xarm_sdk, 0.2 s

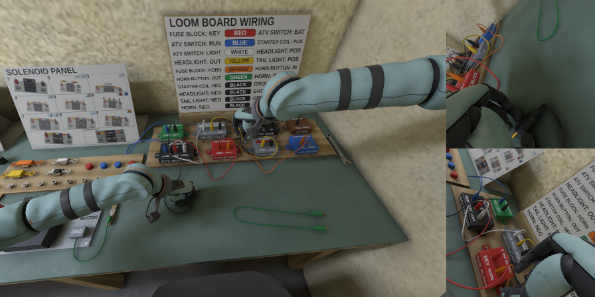R 490 -95 183, 0 0 -100, 86 51 0, 13, tips 13 22 104, 12 57 105, 5 36 62. L 396 84 -2, 0 0 -100, -46 89 0, 10, tips 14 -23 90, 15 -55 91, 5 -37 63. Base. Head -5 43. Camera 121 -7 546, 66 -6 -74, -9 -100 1
right.set_servo_cartesian([489.6, -95.2, 183.2, 179.8, 0.1, 120.5])
right.set_gripper_position(133)
right.move_thumb(12.8, 21.6, 104.2)
right.move_index(12.5, 57.3, 104.9)
right.move_middle(5.4, 36.4, 62.3)
left.set_servo_cartesian([396.4, 83.7, -2.5, -179.9, 0.1, -152.3])
left.set_gripper_position(108)
left.move_thumb(14.3, -23.1, 90.0)
left.move_index(14.8, -55.3, 91.3)
left.move_middle(5.3, -36.5, 62.6)
base.move(0.0, 0.0, 0.0)
head.move(-4.9, 43.0)

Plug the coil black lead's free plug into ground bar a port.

right.set_servo_cartesian([489.6, -95.2, 183.1, 179.7, 0.1, 120.5])
right.set_gripper_position(134)
right.move_thumb(12.5, 21.3, 104.4)
right.move_index(12.3, 57.3, 105.0)
right.move_middle(5.4, 36.7, 61.7)
left.set_servo_cartesian([396.5, 83.9, -4.2, -180.0, 0.1, -152.3])
left.set_gripper_position(93)
left.move_thumb(14.3, -25.1, 91.0)
left.move_index(14.8, -53.0, 92.0)
left.move_middle(5.3, -36.6, 63.0)
base.move(0.0, 0.2, 0.0)
